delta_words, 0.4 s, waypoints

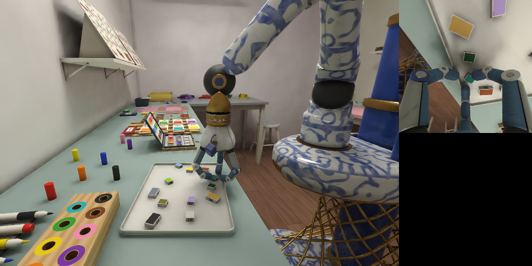R 46 262 457, 0 100 0, -71 0 70, 27, tips 0 -21 133, 18 11 133, -19 11 133. Base. Camera 277, 0 29 96, 100 0 0

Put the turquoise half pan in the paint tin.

R left 1 down 3 ccw 1 close 13t500505500i494496500m505497500 B500500500
